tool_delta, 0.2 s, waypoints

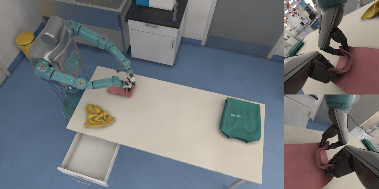R -185 1801 1144, -9 100 -3, 95 9 30, 1, tips 14 34 126, 21 51 125, 4 50 126. L -152 1802 1216, -7 100 7, -62 -9 78, 0, tips 17 -35 126, 22 -50 126, 8 -51 126. Base. Camera 2678, -3 85 52, 100 3 0

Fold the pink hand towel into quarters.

R496498504500500501499t504530486i499487493m501494494 L494503504500499499499t502471487i498515493m497506495 B500500500
